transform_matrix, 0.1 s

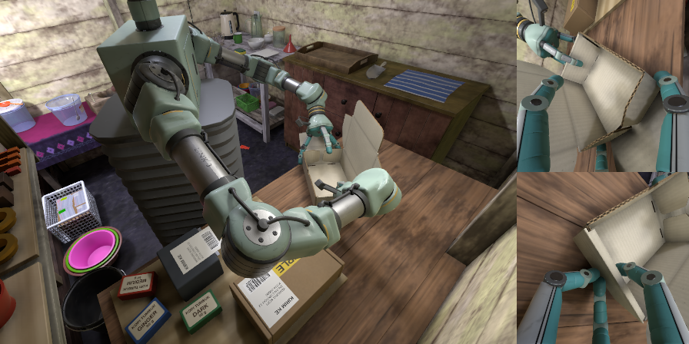R 472 -303 858, 4 54 -84, 90 34 27, 14, tips 0 -14 142, 22 14 148, -5 -3 137. L 490 -108 883, -7 -84 -53, -84 34 -43, 142, tips 0 86 145, 62 -36 150, -77 -48 142. Base. Camera 203 -729 1435, 6 73 -68, 99 -15 -6
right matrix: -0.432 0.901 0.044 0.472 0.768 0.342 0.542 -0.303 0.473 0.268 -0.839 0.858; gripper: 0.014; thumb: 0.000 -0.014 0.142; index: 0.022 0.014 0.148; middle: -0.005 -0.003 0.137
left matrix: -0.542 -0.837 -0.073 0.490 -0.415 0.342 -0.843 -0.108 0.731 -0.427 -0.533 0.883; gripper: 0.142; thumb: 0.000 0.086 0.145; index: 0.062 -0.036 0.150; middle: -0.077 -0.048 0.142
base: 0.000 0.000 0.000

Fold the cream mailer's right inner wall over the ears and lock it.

right matrix: -0.424 0.904 0.046 0.473 0.806 0.353 0.476 -0.301 0.414 0.239 -0.878 0.859; gripper: 0.022; thumb: 0.000 -0.023 0.146; index: 0.018 0.010 0.145; middle: -0.020 0.009 0.146
left matrix: -0.540 -0.838 -0.077 0.489 -0.410 0.342 -0.845 -0.109 0.735 -0.424 -0.529 0.882; gripper: 0.137; thumb: 0.000 0.083 0.146; index: 0.068 -0.039 0.147; middle: -0.071 -0.039 0.146
